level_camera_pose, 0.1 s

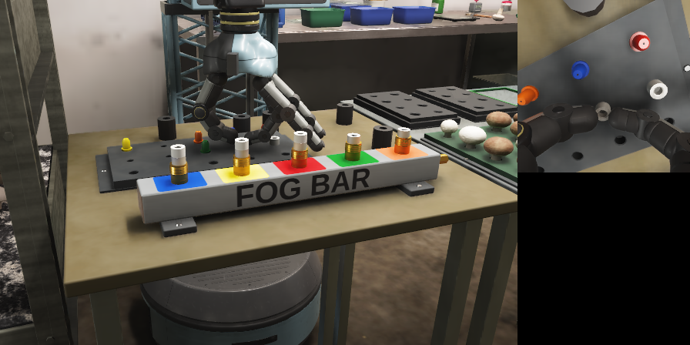R -27 265 761, 0 100 -1, 99 -1 -16, 10, tips 0 -18 159, 30 125 157, 0 15 161, -30 125 157. Camera 293, 0 39 92, 100 0 0
R493566440500600499599499484010t500500500i500500500m500500500r500500500

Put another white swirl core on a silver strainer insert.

R493566440500600499599500484000t500502497i500493506m500495496r500494505
